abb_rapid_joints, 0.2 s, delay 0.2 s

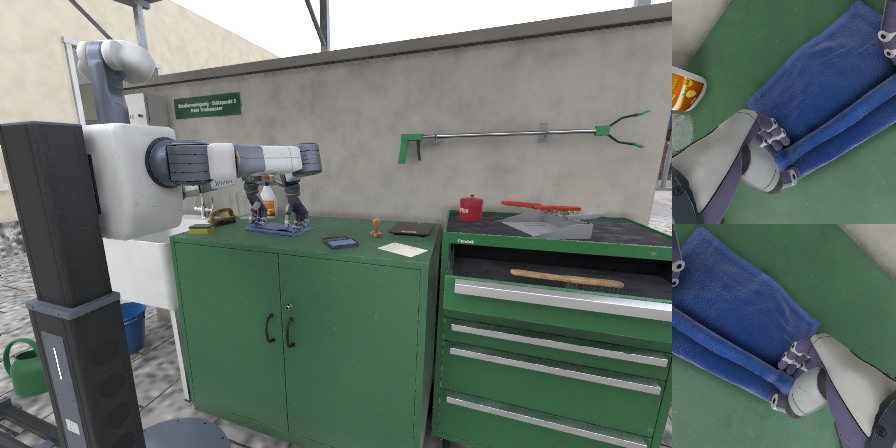R joints 90 30 -103 73 -95 71 -126, 631 -169 35, -43 7 -90, 89 -15 -43, 34, tips 15 22 124, 21 72 125, 4 72 125, -12 71 122, -28 74 109. L joints 69 4 -57 51 48 -90 28, 659 32 35, -43 7 -90, -89 15 44, 35, tips 15 -22 124, 21 -72 125, 4 -72 125, -12 -72 122, -27 -74 109. Torso joints 724. Base. Camera -532 -837 340, 91 36 -22, 36 -93 -2
T_ROB_R: MoveAbsJ [90.4,30.2,-103.1,73.1,-95.3,70.8,-125.5], vmax, fine, tool0;
T_ROB_R: g_MoveTo 34.4;
T_ROB_R: Set_thumb [15.0,22.3,124.1];
T_ROB_R: Set_index [20.8,71.9,124.9];
T_ROB_R: Set_middle [3.9,71.5,125.0];
T_ROB_R: Set_ring [-12.2,71.4,121.9];
T_ROB_R: Set_little [-27.5,74.0,109.2];
T_ROB_L: MoveAbsJ [69.3,3.8,-56.6,51.2,48.1,-89.7,28.2], vmax, fine, tool0;
T_ROB_L: g_MoveTo 34.8;
T_ROB_L: Set_thumb [15.2,-22.0,124.4];
T_ROB_L: Set_index [20.5,-71.7,124.9];
T_ROB_L: Set_middle [4.0,-71.8,124.9];
T_ROB_L: Set_ring [-12.4,-71.6,121.5];
T_ROB_L: Set_little [-27.3,-73.9,109.5];
Set_torso [724.3];
Set_base [0.0,0.0,0.0];

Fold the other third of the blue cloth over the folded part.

T_ROB_R: MoveAbsJ [90.7,30.0,-103.5,73.0,-97.2,69.4,-124.9], vmax, fine, tool0;
T_ROB_R: g_MoveTo 34.2;
T_ROB_R: Set_thumb [15.0,21.6,124.1];
T_ROB_R: Set_index [20.7,71.9,124.9];
T_ROB_R: Set_middle [3.8,71.8,124.7];
T_ROB_R: Set_ring [-12.2,71.5,121.9];
T_ROB_R: Set_little [-27.3,74.3,109.1];
T_ROB_L: MoveAbsJ [69.5,3.7,-56.5,51.1,47.2,-87.6,28.2], vmax, fine, tool0;
T_ROB_L: g_MoveTo 34.7;
T_ROB_L: Set_thumb [15.1,-21.6,124.3];
T_ROB_L: Set_index [20.6,-72.1,125.0];
T_ROB_L: Set_middle [4.1,-71.9,124.9];
T_ROB_L: Set_ring [-12.0,-71.6,121.1];
T_ROB_L: Set_little [-27.8,-73.7,109.4];
